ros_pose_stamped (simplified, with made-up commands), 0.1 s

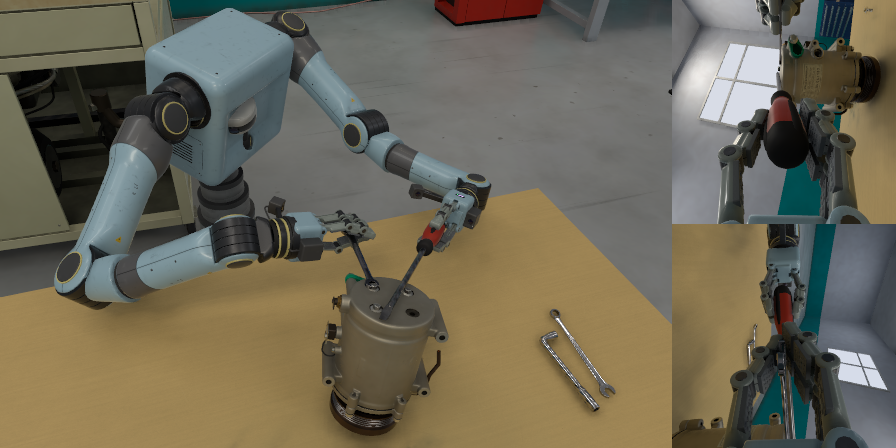R 567 -288 194, 60 76 -25, 10 25 96, 0. L 661 -199 160, -5 -97 23, -5 -23 -97, 30. Camera 851 -938 824, -35 67 -65, 88 47 1
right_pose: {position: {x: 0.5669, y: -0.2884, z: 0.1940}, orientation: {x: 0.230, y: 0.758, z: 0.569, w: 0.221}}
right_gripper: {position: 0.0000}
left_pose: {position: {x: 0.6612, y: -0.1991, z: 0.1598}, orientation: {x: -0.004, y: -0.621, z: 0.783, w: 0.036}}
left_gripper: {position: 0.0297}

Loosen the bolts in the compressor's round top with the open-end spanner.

right_pose: {position: {x: 0.5671, y: -0.2886, z: 0.1938}, orientation: {x: 0.230, y: 0.758, z: 0.569, w: 0.222}}
left_pose: {position: {x: 0.6618, y: -0.1995, z: 0.1594}, orientation: {x: -0.003, y: -0.625, z: 0.780, w: 0.036}}
left_gripper: {position: 0.0010}
